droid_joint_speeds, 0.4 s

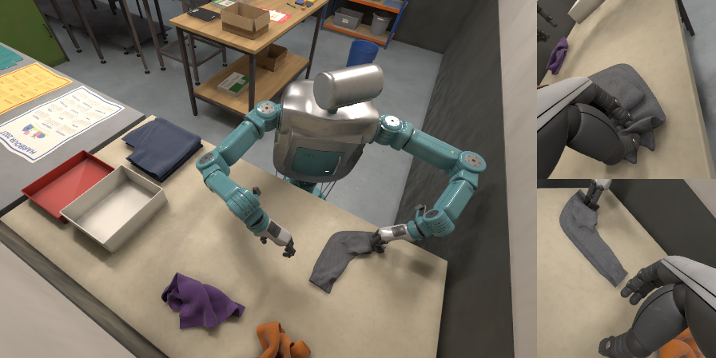R joints 91 36 -51 84 92 -86 -28, 601 -158 931, 0 0 -100, 32 95 0, 60, tips 15 9 125, 21 84 126, 4 84 125. L joints 101 67 -92 107 115 -59 -52, 491 243 814, 0 0 -100, -12 99 0, 1, tips 16 -41 122, 21 -56 123, 4 -58 123. Torso joints 155. Base. Camera 928 -207 1684, -62 0 -79, -9 99 7

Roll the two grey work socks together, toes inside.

[0.00, 0.00, 0.00, 0.00, 0.00, 0.00, 0.00, 0.37, 0.000, 0.000, 0.000, 0.000, 0.000, 0.000, 0.000, 0.000, 0.000, 0.00, -0.02, 0.00, 0.01, -0.02, 0.01, 0.04, 1.00, 0.007, -0.045, -0.030, -0.002, 0.031, -0.017, 0.002, 0.020, -0.008, 0.000, 0.000, 0.000, 0.000]
